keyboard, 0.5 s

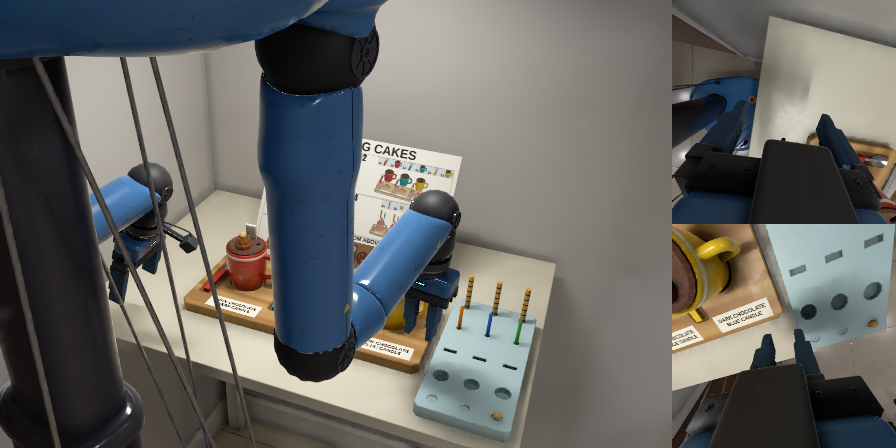R 163 731 897, 0 100 0, 86 1 -51, 27. L -358 741 1028, -26 96 10, 34 0 94, 94. Base. Camera 843, 1 51 86, 100 -3 0

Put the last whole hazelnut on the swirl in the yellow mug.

R> d77 f33 s75 e4
